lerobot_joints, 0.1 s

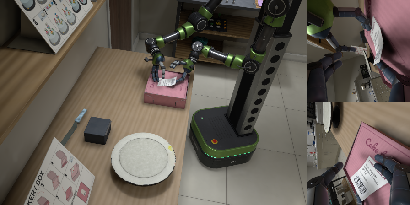R joints -11 34 44 89 -85 67, 636 98 129, 5 75 -66, 23 -65 -73, 74, tips 0 -46 145, 12 46 147, -12 44 147. L joints -41 -1 95 -49 -91 56, 542 98 147, 88 46 -8, -24 30 -92, 80, tips 0 50 145, 12 -47 146, -12 -47 147. Torso joints 679. Base. Camera 1081 1442 1221, -22 -70 -68, -97 25 5
{"right_j1.pos": -10.7, "right_j2.pos": 34.0, "right_j3.pos": 44.4, "right_j4.pos": 88.8, "right_j5.pos": -85.2, "right_j6.pos": 66.6, "right_grip.pos": 59, "right_thumb_x.pos": 0.0, "right_thumb_y.pos": -46.0, "right_thumb_z.pos": 145.3, "right_index_x.pos": 11.5, "right_index_y.pos": 45.6, "right_index_z.pos": 146.8, "right_middle_x.pos": -11.5, "right_middle_y.pos": 44.5, "right_middle_z.pos": 146.9, "left_j1.pos": -41.5, "left_j2.pos": -1.4, "left_j3.pos": 95.3, "left_j4.pos": -49.2, "left_j5.pos": -90.7, "left_j6.pos": 55.9, "left_grip.pos": 64, "left_thumb_x.pos": 0.0, "left_thumb_y.pos": 50.4, "left_thumb_z.pos": 145.1, "left_index_x.pos": 11.5, "left_index_y.pos": -47.2, "left_index_z.pos": 146.4, "left_middle_x.pos": -11.5, "left_middle_y.pos": -47.1, "left_middle_z.pos": 146.8, "t1.pos": 679.2, "forward.pos": 0.0, "left.pos": 0.0, "turn_left.pos": 0.0}

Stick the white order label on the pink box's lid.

{"right_j1.pos": -10.7, "right_j2.pos": 34.1, "right_j3.pos": 44.1, "right_j4.pos": 88.9, "right_j5.pos": -85.2, "right_j6.pos": 66.3, "right_grip.pos": 59, "right_thumb_x.pos": 0.0, "right_thumb_y.pos": -46.0, "right_thumb_z.pos": 145.3, "right_index_x.pos": 11.5, "right_index_y.pos": 45.9, "right_index_z.pos": 146.8, "right_middle_x.pos": -11.5, "right_middle_y.pos": 47.0, "right_middle_z.pos": 146.2, "left_j1.pos": -40.0, "left_j2.pos": -0.7, "left_j3.pos": 96.5, "left_j4.pos": -46.5, "left_j5.pos": -94.1, "left_j6.pos": 42.8, "left_grip.pos": 64, "left_thumb_x.pos": 0.0, "left_thumb_y.pos": 50.3, "left_thumb_z.pos": 146.0, "left_index_x.pos": 11.5, "left_index_y.pos": -47.0, "left_index_z.pos": 146.3, "left_middle_x.pos": -11.5, "left_middle_y.pos": -46.8, "left_middle_z.pos": 146.5, "t1.pos": 679.1, "forward.pos": 0.0, "left.pos": -0.1, "turn_left.pos": 0.0}
